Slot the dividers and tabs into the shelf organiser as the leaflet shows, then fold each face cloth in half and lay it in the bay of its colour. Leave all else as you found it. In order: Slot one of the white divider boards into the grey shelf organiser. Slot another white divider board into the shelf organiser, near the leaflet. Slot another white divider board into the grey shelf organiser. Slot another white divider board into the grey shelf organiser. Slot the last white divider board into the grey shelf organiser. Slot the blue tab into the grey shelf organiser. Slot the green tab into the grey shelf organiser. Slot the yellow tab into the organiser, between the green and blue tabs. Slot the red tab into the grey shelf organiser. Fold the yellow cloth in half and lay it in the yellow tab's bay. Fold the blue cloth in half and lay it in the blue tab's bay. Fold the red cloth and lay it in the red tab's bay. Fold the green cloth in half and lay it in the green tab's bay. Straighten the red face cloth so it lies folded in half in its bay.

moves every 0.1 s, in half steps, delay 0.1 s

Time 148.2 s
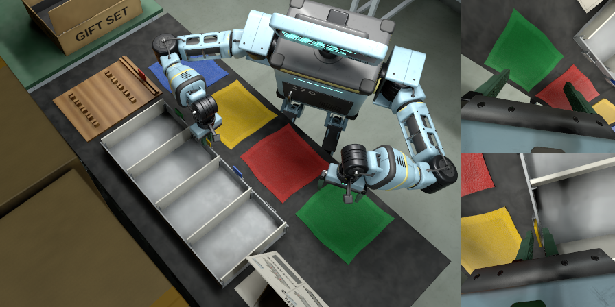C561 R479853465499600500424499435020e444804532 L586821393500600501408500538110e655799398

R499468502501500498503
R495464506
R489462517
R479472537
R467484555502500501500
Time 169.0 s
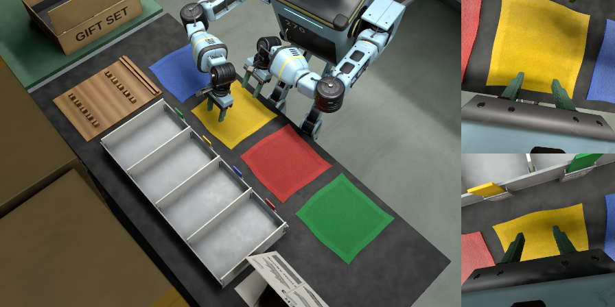C561 R485858494484598487437500577057e469808573 L521858521469591474437500578056e585801475

R501546498 L500546500e502524501
R500538500 L500538500
R500524500 L500526500
R502522501 L500520500
R500510500 L500510500
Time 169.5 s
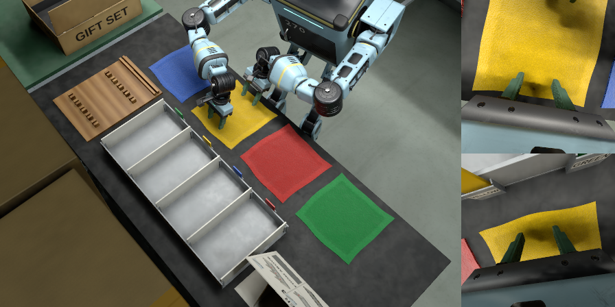C561 R485868494484598487437499578057e470813573 L521868520469591474437500578056e586807475

hold
L500500500
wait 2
R500502500 L500502500
R500506500 L500506500
R500508500 L500508500
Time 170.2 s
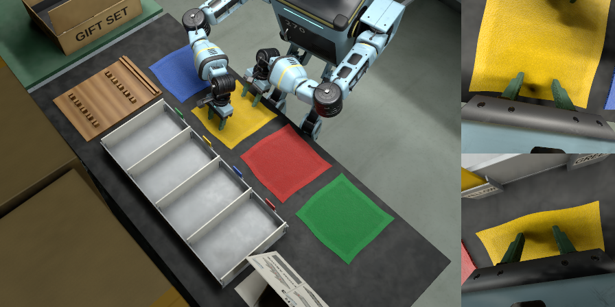C561 R485870494484598487437500578057e470813573 L521870520469591474437500578056e586807475

R500508500 L500506500
R500508500 L500506500
R500508500500500500497 L500508500
R500508500500500500509 L500508500
L500508500
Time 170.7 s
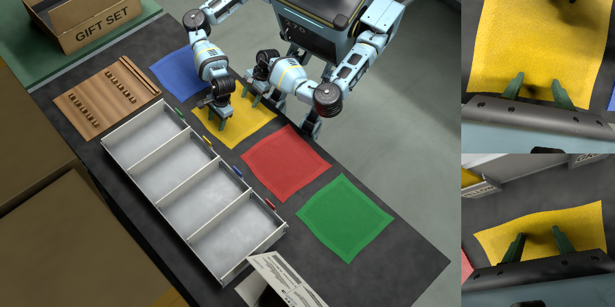C561 R485871494483598487437500578056e470814574 L521871520468591474437500578056e586808475

R500508500
hold
hold
L500506500
hold
hold
R500508500500500500495 L500506500502500501495
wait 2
L500506500501500498500
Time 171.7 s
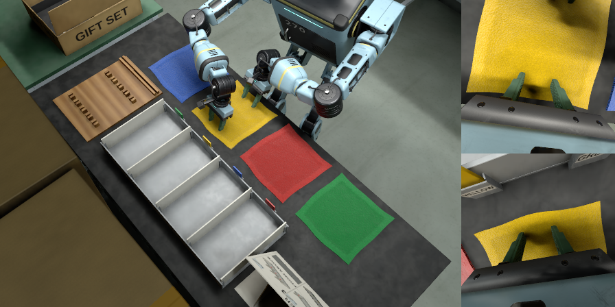C561 R485871494483598487437500578052e470814573 L521871520468591474437500578052e586808475

R500506500501500498494 L500508500501500498494
hold
R500508500 L499506502
hold
R500508500500500500494 L500506500503500500494
hold
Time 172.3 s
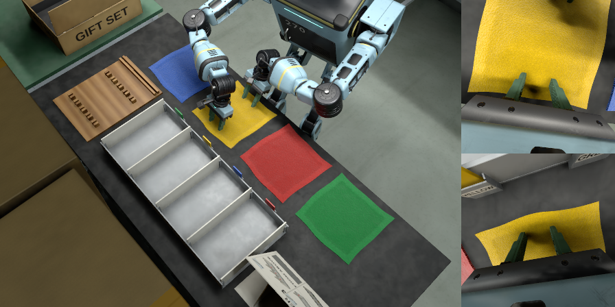C561 R485871494484598487437500578043e470814573 L521871520468591474437500578043e586808475

hold
L500506500500500500500
R499508502500500500494 L500508500500500500494
hold
L499506502
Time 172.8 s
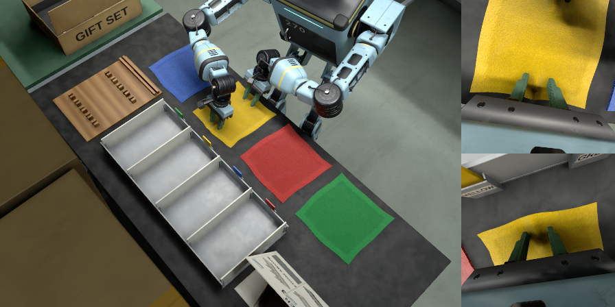C561 R485871494483598487437500578038e470814574 L521871520468591474437500578038e586808475

hold
R497508500501500498494 L500508500501500498494
hold
R498508499500500500500 L500506500
hold
R500508500500500500494 L500508500502500501494
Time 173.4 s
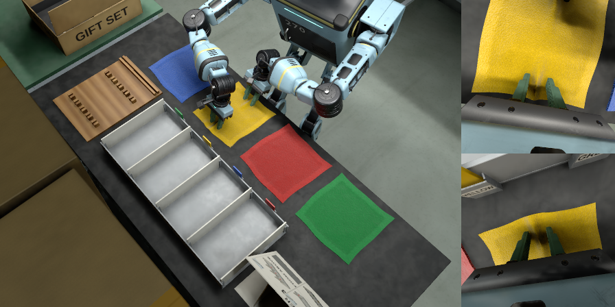C561 R485871494484598487437500578033e470814574 L521871520468591474437500578033e586808475

hold
L500506500501500498500
hold
R497506500500500500494 L500508500501500498494
hold
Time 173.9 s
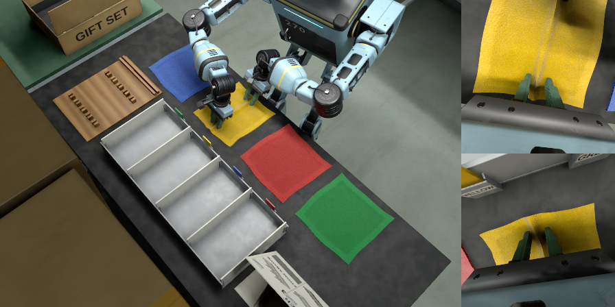C561 R485871494484598487437500578024e470814574 L521871520468591474437500578024e586808475

R498508499
hold
R500508500500500500495 L500506500500500500494
hold
L500508500
hold
R497508500500500500493 L500508500501500498494
